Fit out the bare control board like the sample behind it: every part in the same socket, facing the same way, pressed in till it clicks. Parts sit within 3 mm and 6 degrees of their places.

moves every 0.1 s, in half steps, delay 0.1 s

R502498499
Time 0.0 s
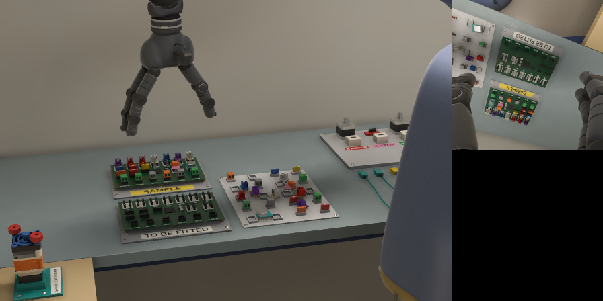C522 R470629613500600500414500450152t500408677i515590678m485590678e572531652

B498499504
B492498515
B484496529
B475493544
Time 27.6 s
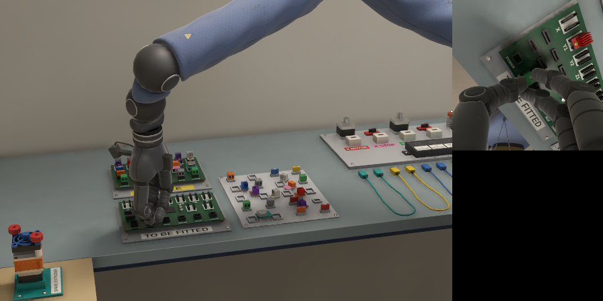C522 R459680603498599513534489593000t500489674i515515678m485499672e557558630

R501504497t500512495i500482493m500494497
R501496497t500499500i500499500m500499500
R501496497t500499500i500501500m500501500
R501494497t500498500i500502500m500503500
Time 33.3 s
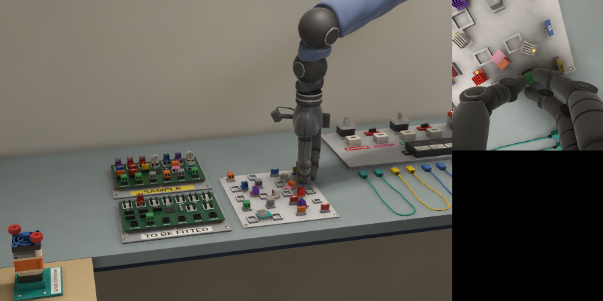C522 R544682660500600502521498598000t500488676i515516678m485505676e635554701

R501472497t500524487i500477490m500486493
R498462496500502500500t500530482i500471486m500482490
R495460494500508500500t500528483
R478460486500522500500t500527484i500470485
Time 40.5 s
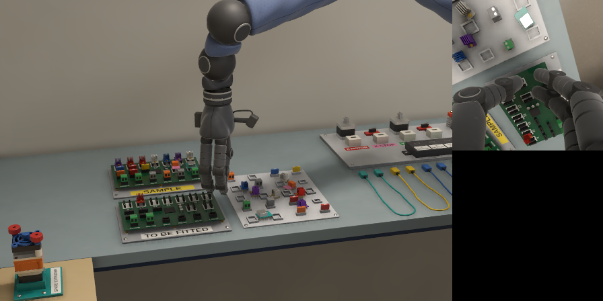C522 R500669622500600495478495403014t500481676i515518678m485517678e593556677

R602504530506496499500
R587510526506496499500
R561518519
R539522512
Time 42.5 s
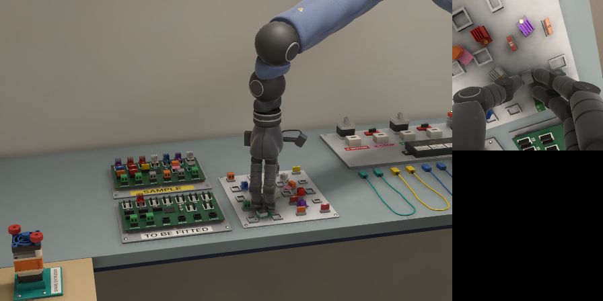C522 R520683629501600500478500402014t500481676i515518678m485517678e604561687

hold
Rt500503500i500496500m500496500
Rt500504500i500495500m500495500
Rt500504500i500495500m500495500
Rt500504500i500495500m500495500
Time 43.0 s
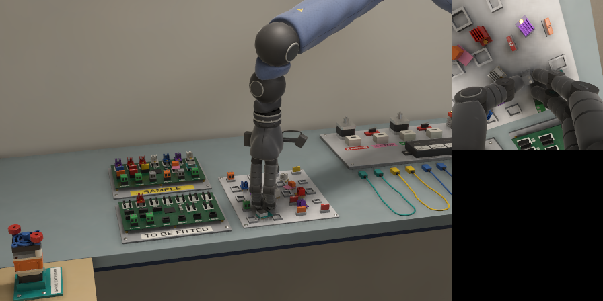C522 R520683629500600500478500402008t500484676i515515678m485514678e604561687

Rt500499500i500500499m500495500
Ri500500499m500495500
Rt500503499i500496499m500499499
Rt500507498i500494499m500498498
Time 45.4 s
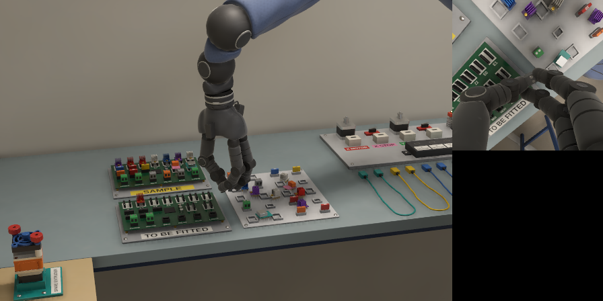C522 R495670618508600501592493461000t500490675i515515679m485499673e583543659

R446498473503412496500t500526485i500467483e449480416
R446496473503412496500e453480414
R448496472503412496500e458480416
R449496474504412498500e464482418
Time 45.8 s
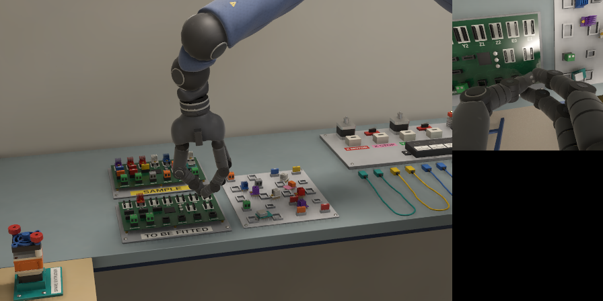C522 R484670613508599508597490524000t500490675i515515679m485499673e573538641

R448498472504412500500e468488426
R448498472504412500500e468514458
R449500474504414500500e470542493
R458510478503424501500e472546503
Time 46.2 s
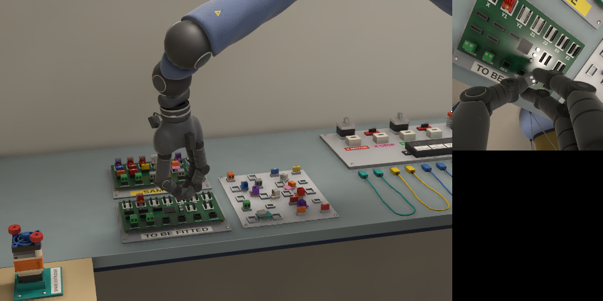C522 R473669608502599514564488576000t500490675i515515679m485499673e567539631

R464516482503436501500e479528490
R476522483503454501500
R486526489503474501500
R495522494501488502500
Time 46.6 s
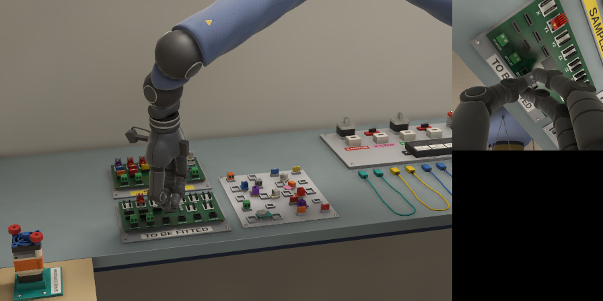C522 R467675605497599516534486593000t500490675i515515679m485499673e564543628

R499512498
hold
hold
Rt500526486i500466482
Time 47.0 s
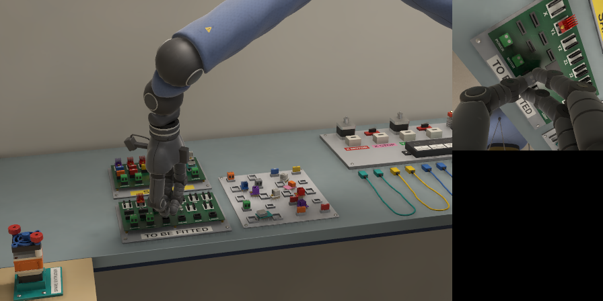C522 R467676605496599516532486594000t500490675i515515679m485499673e563544629

hold
R501498497
R501500497496500497500
R501502497494498496500
R502502499495498498500
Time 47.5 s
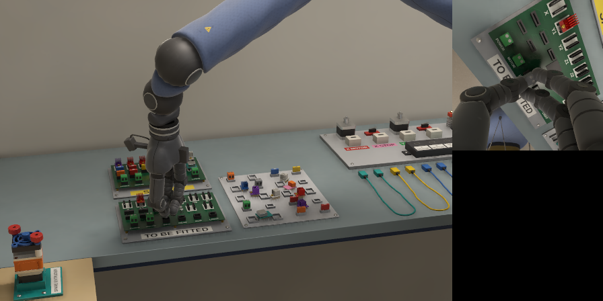C522 R467677605498599513531488594000t500490675i515515679m485499673e563545630

R504504498
R504506496
R504506496
R503508496
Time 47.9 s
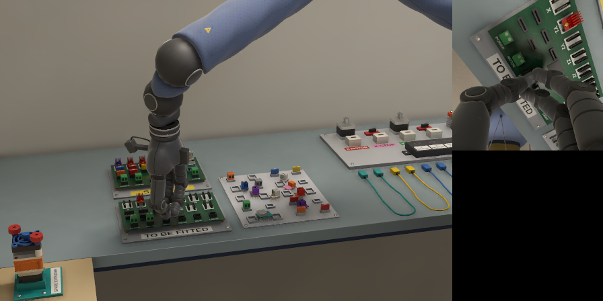C522 R467678605498599512531489594000t500490675i515515679m485499673e563546631

R501510497
R499508498
Rt500525487i500465481
R501504497
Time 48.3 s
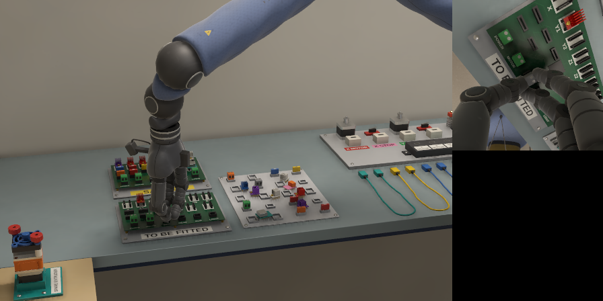C522 R467679605498599512531489594000t500490675i515515679m485499673e563547631

hold
hold
R501508497
R501512497
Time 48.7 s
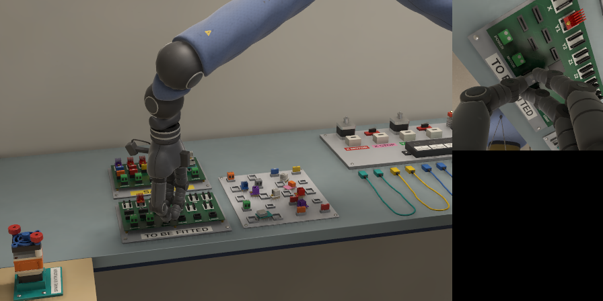C522 R467680605497599512531489594000t500490675i515515679m485499673e563547631

R501516497
R501518497e489528510
Re489528510
Rt500528483i500470486
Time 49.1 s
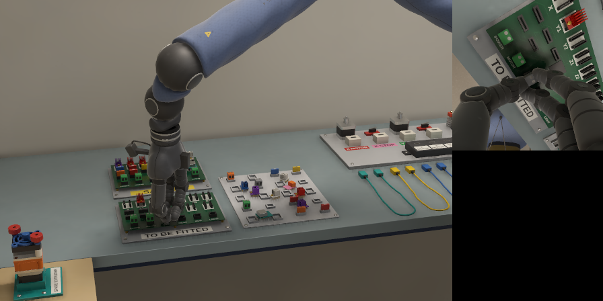C522 R467680605497599513531489594000t500490675i515515679m485499673e563548632

R503514496
hold
hold
R504516498
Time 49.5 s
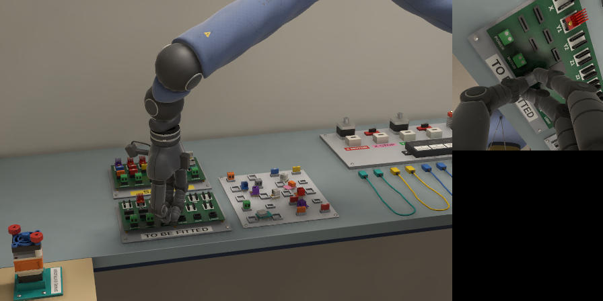C522 R467680605497599513531489594000t500491674i515516679m485499673e562549632

R504520498
hold
hold
hold
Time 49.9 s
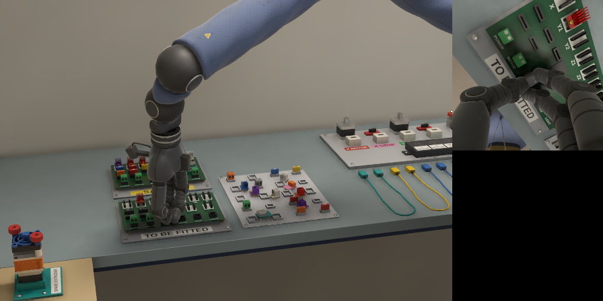C522 R467681605497599513531489594000t500492673i515517679m485499673e562549633

R501506497t500520489i500476490m500490494
R501498497t500507497i500491497m500496498
R501496497t500499500i500501500m500501500
R502494499t500498500i500502500m500502500
R502484499t500497500i500502500m500503500
R504470498t500497499i500503499m500504500
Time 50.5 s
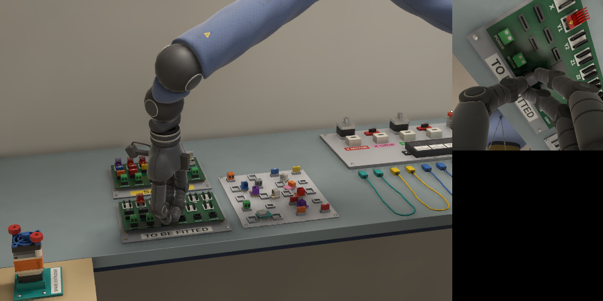C522 R467681605498599512531489594000t500489674i515519680m485501673e563548633

R513456503500508500500t500499499
R528450511500516500500m500504501
R555458526497532499500t500497502i500498500m500509503
R581472538496546500500t500496503m500511504
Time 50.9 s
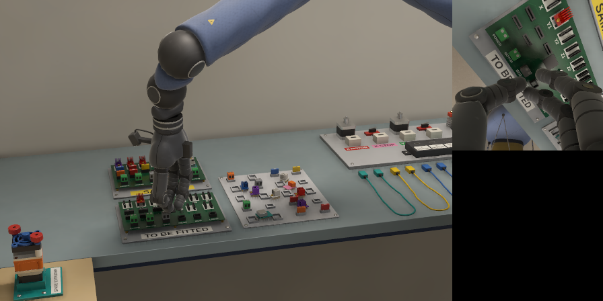C522 R471672607498599512539489592004t500487673i515521679m485505674e569543638

R600484549496558500500t500495502m500510503
R611492552496564500500t500496501i500498499m500507502
R613498553497566499500e574508600
R612498552497566499500e577510593
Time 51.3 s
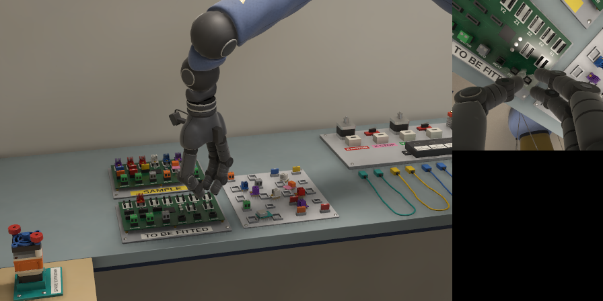C522 R492669617501600509573493568013t500482676i515519678m485516677e584542660

R612498552498566501500e584514594
R615498553496568502500e592518595
R613500553496566502500e595520589
R612500552498564501500e597522584
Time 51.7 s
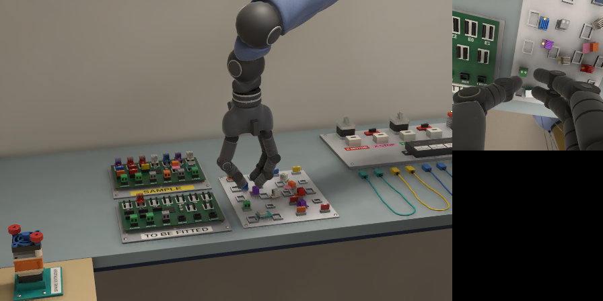C522 R516669629502600505596496526014t500481676i515518678m485517678e604545679

R603504545498558501500e591524571
R586508538498550501500
R563518529500538500500
R540522518502526499500
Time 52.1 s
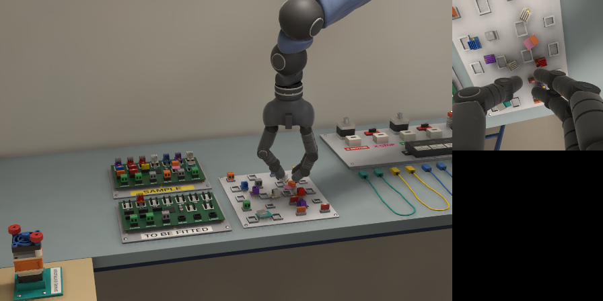C522 R536671638502600503599499487014t500481676i515518678m485517678e621549692

R519518506
R506510499
R503504496499500498500
hold
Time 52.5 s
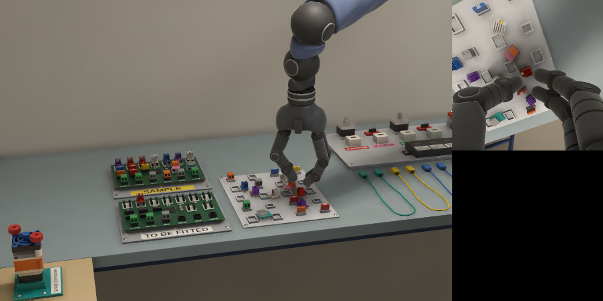C522 R539675640502600503598498479014t500481676i515518678m485517678e622551694

R502498499500500500500
hold
hold
R498506496
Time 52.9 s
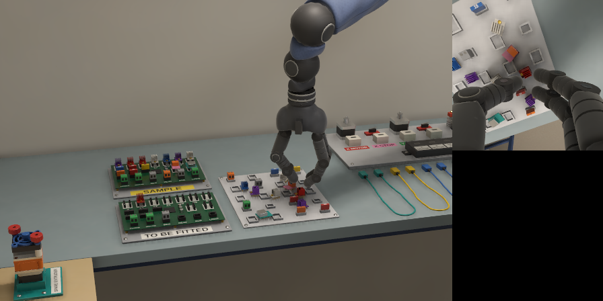C522 R540675640503600502598498479014t500481676i515518678m485517678e623551694

R498514496499498503500
R501520497
R504520498
R501518497498500501500
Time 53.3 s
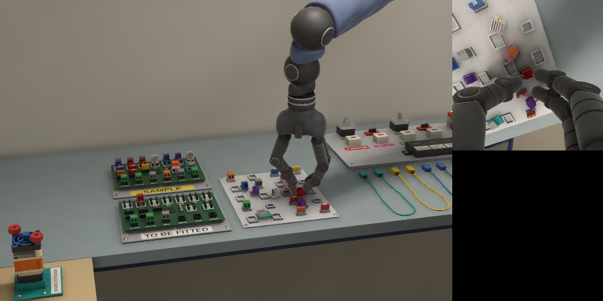C522 R539678640502600502598499480014t500481676i515518678m485517678e622554695

R499514498
R501510497e496506500
R501506497
hold
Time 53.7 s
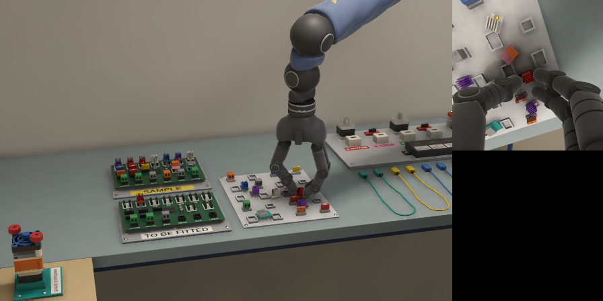C522 R539682640502600501598499480014t500481676i515518678m485517678e621555695

hold
Rt500503500i500496500m500497500
Rt500504500m500496500
Ri500496500
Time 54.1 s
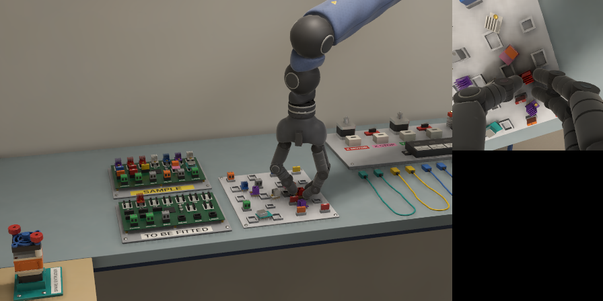C522 R539682640501600501598499480010t500483676i515516678m485515678e622555695

Rt500504500i500495500m500496500
Rt500499500i500501500m500496500
Ri500501500m500496500
Rm500496500
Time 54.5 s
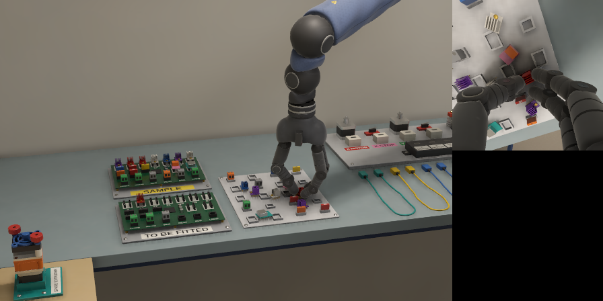C522 R539682640501600501598499480008t500483677i515516678m485511678e622555695

Rm500496500
Rt500503499i500497499m500500499
Rt500506498i500494498m500498499
Rt500508497i500493497m500497498
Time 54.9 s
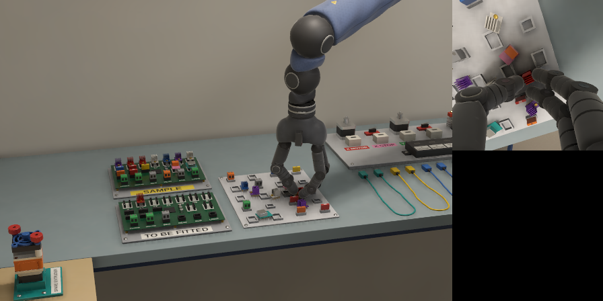C522 R539682640501600501598499480005t500484676i515515678m485508677e622555695

hold
Rt500506498i500493498
hold
hold
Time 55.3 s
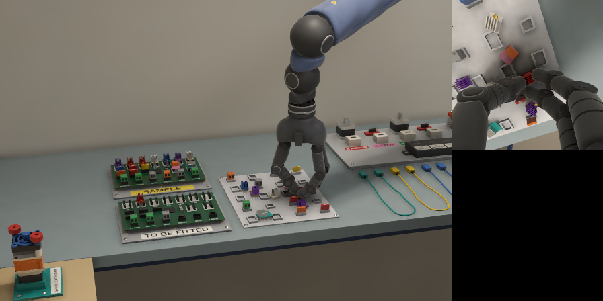C522 R539682640501600501598499480002t500486675i515515678m485505676e622555695

R501484497t500512495i500486495m500494498
R501472497t500523488i500478490m500486493
R498462496502498499500t500528484i500473487m500482490
R491460495502494499500i500472486
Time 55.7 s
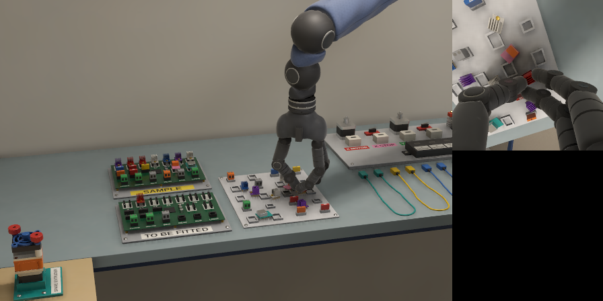C522 R539678640501600501598499480000t500488675i515515678m485499673e623553695

R467456492502484499500t500528484i500471486m500487493
R443456488501472497500t500523487i500474488m500491495
R414468484501458497500t500518491i500479491m500495498e432474449
R395482482503448496500t500513494i500483493m500499499e414478438
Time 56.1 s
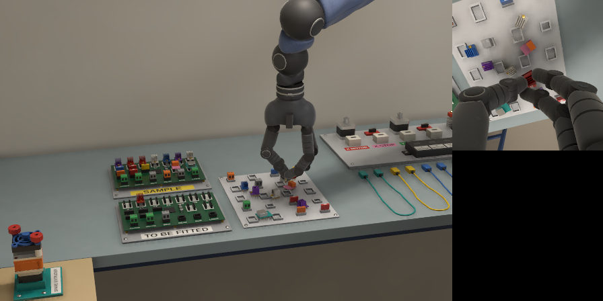C522 R528670638503600502600497499000t500488675i515515678m485498673e615547688

R383492480503442496500t500516493i500481492m500496498e403486430
R380496479504442498500t500519491i500478491m500493497e403492425
R381498481504440500500t500522488i500476489m500491495e407496421
R383496480504440500500t500525486i500473487m500489494e410498417
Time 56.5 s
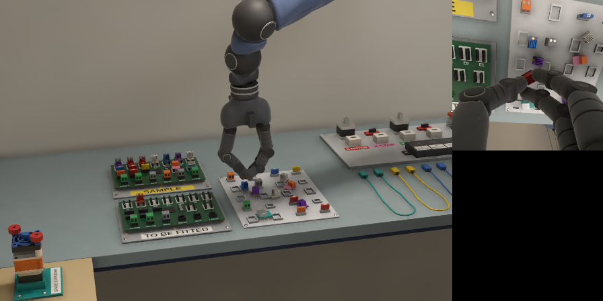C522 R503669635504600505591494541000t500488675i515515678m485498673e594544671

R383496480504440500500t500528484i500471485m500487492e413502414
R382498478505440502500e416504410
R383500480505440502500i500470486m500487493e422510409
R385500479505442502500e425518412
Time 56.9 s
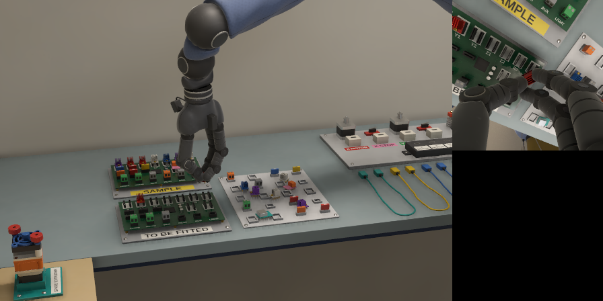C522 R478669631502600509565492575000t500489675i515515678m485497673e577544652

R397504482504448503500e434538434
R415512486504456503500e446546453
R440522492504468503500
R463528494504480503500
